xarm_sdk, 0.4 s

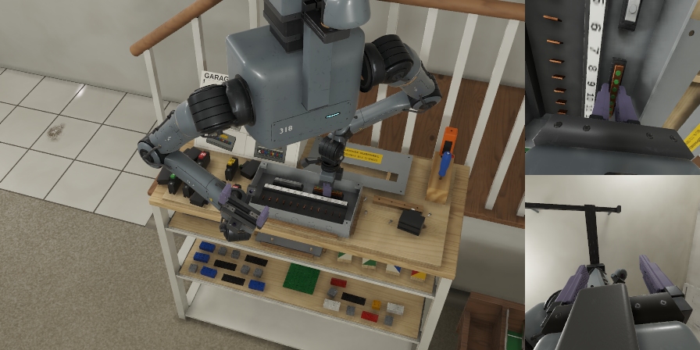R 240 -246 565, 38 0 92, 73 61 -30, 94. L -125 190 42, 0 0 -100, -75 66 0, 15. Base. Camera 1128 -541 1625, -65 25 -72, 39 92 -3
right.set_servo_cartesian([239.9, -246.0, 564.8, -18.3, 13.5, -54.2])
right.set_gripper_position(850)
left.set_servo_cartesian([-124.8, 189.5, 41.6, -179.8, 0.1, -131.3])
left.set_gripper_position(139)
base.move(0.0, 0.0, 0.0)

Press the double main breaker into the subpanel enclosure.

right.set_servo_cartesian([239.9, -245.8, 564.6, -18.3, 13.5, -54.2])
left.set_servo_cartesian([-115.3, 200.7, 99.7, -178.9, 0.9, -135.8])
left.set_gripper_position(492)
base.move(0.0, -0.1, 0.0)
